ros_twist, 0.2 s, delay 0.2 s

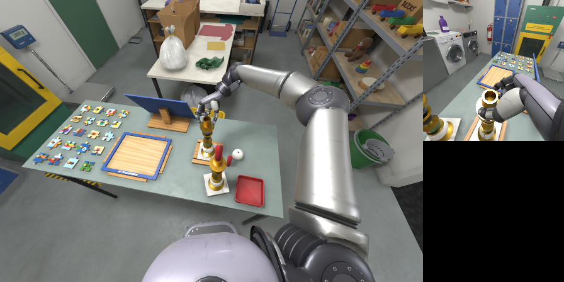R 490 -21 258, -65 14 -74, 27 96 -6, 26, tips 13 13 104, 13 66 105, 5 37 61, -8 34 55. Base. Head -5 57. Camera 123 -8 680, 55 -5 -84, -9 -100 0

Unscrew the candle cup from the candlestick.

twist: {linear: {x: 0.004, y: 0.005, z: 0.005}, angular: {x: -1.12, y: -0.55, z: -1.30}}
gripper: {position: 0.026}
thumb: {thumb_x: 0.000, thumb_y: 0.000, thumb_z: 0.000}
index: {index_x: 0.000, index_y: 0.000, index_z: 0.000}
middle: {middle_x: 0.000, middle_y: 0.000, middle_z: 0.000}
ring: {ring_x: 0.000, ring_y: 0.000, ring_z: 0.000}
cmd_vel: {linear: {x: 0.000, y: 0.000}, angular: {z: 0.00}}
head: {pan: 0.00, tilt: 0.00}
